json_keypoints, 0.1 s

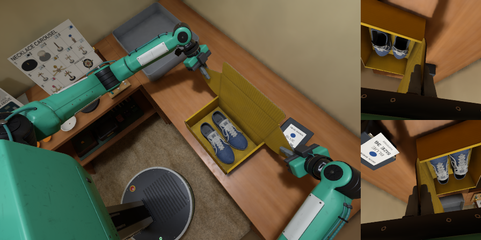R 716 -215 1044, 11 57 -81, -98 18 -1, 2. L 716 210 1041, 12 -57 -81, 98 19 1, 2. Base. Camera 427 -161 1724, 9 38 -92, 79 -59 -16
{"right": {"points": [702.7, -283.7, 1141.6, 726.9, -217.1, 1044.1, 704.9, -213.2, 1043.9]}, "left": {"points": [701.9, 278.1, 1139.1, 726.8, 211.9, 1041.6, 704.8, 207.7, 1041.4]}, "base": [0.0, 0.0, 0.000]}

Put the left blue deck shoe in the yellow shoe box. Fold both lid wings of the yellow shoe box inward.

{"right": {"points": [681.9, -279.0, 1142.3, 714.6, -215.9, 1045.1, 695.1, -209.1, 1045.1]}, "left": {"points": [681.3, 271.6, 1139.2, 714.9, 209.5, 1041.6, 695.2, 202.6, 1041.4]}}
